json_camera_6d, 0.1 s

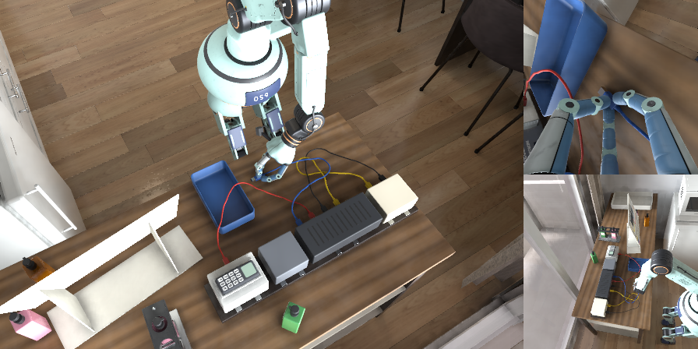R -2 0 1366, -55 67 49, 66 -1 75, 8, tips 0 -9 143, 13 5 145, -12 4 145. Base. Camera 1190, 0 -51 -86
{"arm": {"position": [-0.002, 0.000, 1.366], "rotation": [-0.512, -0.741, 0.435, 0.656, -0.011, 0.755], "gripper": 0.008, "thumb": [0.000, -0.009, 0.143], "index": [0.013, 0.005, 0.145], "middle": [-0.012, 0.004, 0.145]}, "base": [0.000, 0.000, 0.000]}

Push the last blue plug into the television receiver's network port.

{"arm": {"position": [-0.001, -0.005, 1.357], "rotation": [-0.512, -0.741, 0.435, 0.656, -0.011, 0.755], "gripper": 0.000, "thumb": [0.000, -0.009, 0.143], "index": [0.005, 0.003, 0.141], "middle": [-0.004, 0.002, 0.141]}, "base": [0.000, 0.000, 0.000]}
